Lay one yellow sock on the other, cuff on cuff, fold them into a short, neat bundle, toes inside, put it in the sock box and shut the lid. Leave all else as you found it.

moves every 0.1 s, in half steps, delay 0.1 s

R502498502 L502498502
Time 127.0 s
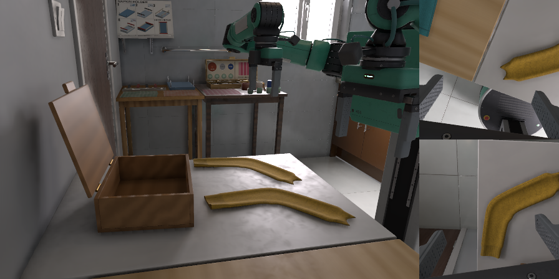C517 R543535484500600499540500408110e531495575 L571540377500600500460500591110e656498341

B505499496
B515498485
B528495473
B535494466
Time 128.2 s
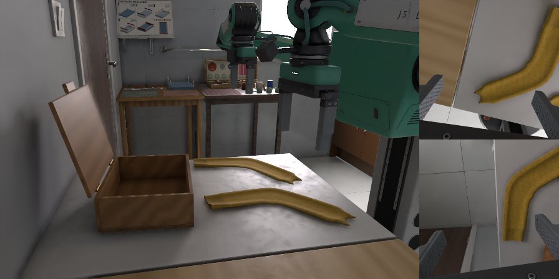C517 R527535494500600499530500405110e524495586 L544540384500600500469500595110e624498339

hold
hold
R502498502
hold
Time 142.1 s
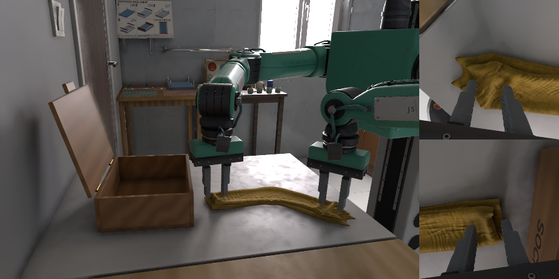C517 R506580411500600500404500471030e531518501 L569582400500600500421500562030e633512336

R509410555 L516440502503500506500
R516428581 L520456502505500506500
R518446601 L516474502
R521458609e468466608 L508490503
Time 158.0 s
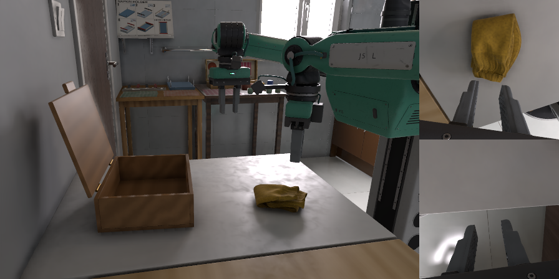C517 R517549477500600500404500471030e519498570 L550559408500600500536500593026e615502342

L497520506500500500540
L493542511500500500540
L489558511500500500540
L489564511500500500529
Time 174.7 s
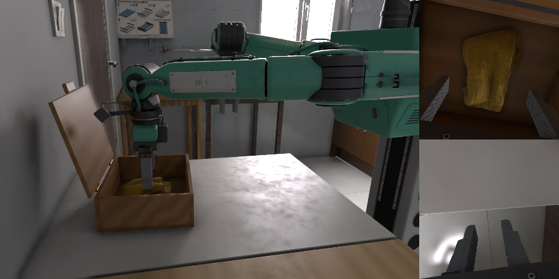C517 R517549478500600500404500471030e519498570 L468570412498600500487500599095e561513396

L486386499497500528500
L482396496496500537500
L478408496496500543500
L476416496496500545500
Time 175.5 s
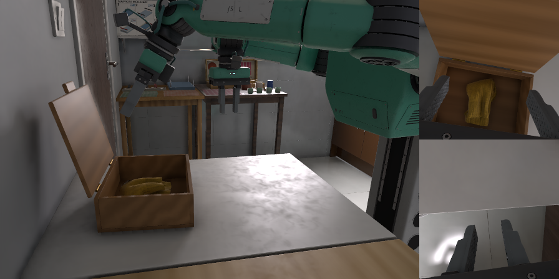C517 R517548478500600500404500471030e519498570 L459531411446584493487500599095e573493379

L464434498494502545500
L453438494496500545500
L445448495496500541500
L449460495497500532500
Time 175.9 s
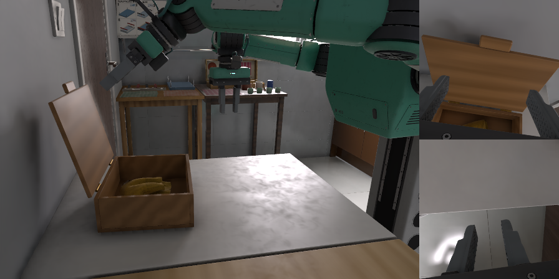C517 R517548478500600500404500471030e519498570 L449517410422562491488499599095e576491375

L460474498498500522500
L480484498499500512500
L496492500499500506500
hold
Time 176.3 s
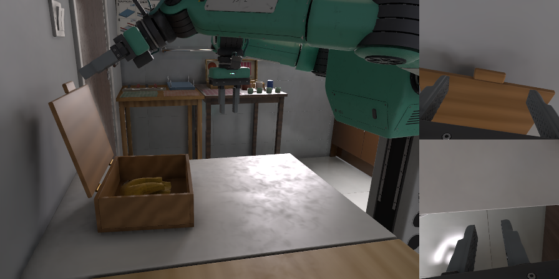C517 R517549478500600500404500471030e519498570 L442513409414551490488499599095e574492377

hold
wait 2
L500498500
L500500500
hold
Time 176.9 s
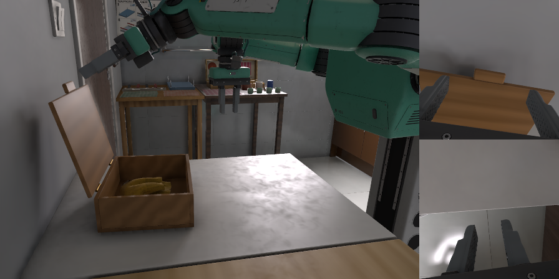C517 R517549478500600500404500471030e519498570 L442513409414550490488500599095e574492377

hold
hold
L484506500500500500474
L466516499e473512537
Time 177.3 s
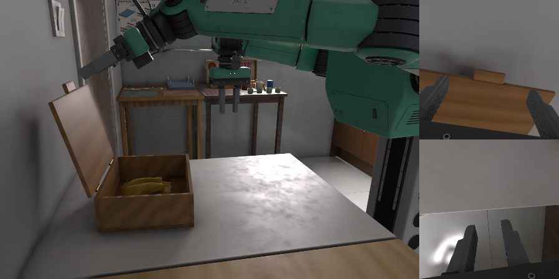C517 R517549478500600500404500471030e519498570 L441513409414550490488500599095e574493377

L454524500
L454522498
L463520496
L478512496
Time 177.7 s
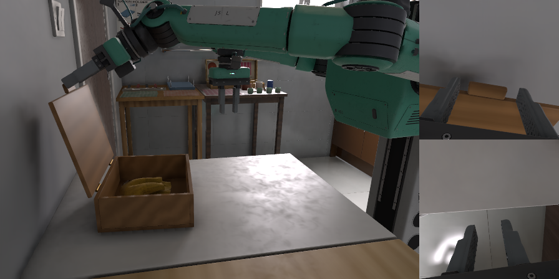C517 R517549478500600500404500471030e519498570 L431518408414550490488500599069e568496385

L490506499
hold
hold
hold
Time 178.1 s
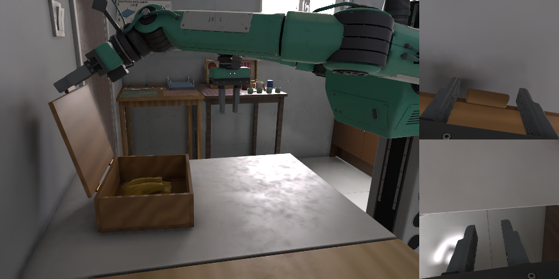C517 R517549478500600500404500471030e519498570 L429520408414550490488500599069e566498389

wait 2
L504498500500500500460
L504498500500500500460
L504498500500500500460
L502498502500500500490
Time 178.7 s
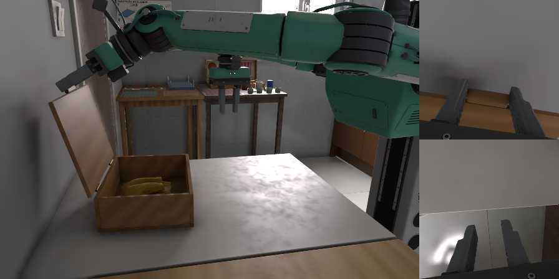C517 R517549478500600500404500471030e519498570 L429520408414550490488500599049e566498389

L502498502500500500490
L504498502500500500490
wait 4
L518494502
L537492504
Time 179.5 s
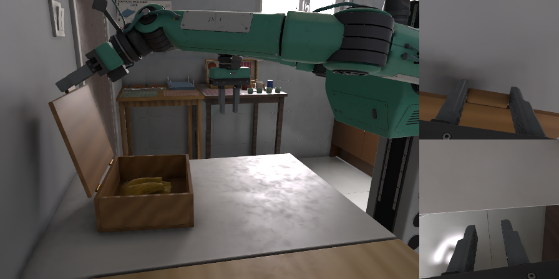C517 R517549478500600500404500471030e519498570 L429520408414550490488500599049e566498389

L561492506e528484453
L579494508e542480440
L595504511e548486433
L601514510e550494435
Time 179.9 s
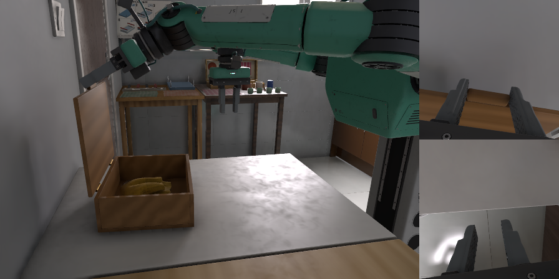C517 R517548477500600500404500471030e519498570 L442518410413549490488500599049e573494378

L604528512e550500439
L602540512e543512448
L598552513e542518452
L590560511e534522461
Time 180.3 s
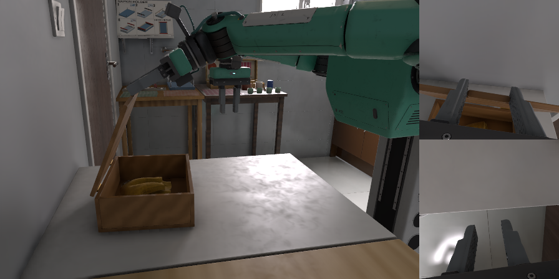C517 R517549477500600500404500471030e519498570 L464523412413548490488500599049e585494364

L583570510e531530465
L575578509e525534471
L565586508
L557590509
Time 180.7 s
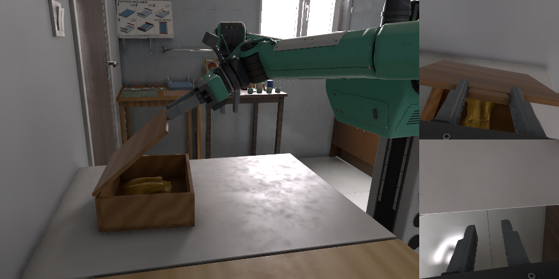C517 R517549477500600500404500471030e519498570 L482537415413549489487500599050e593499355

L547594508
L537590504e505546491
L526580503
L516564502
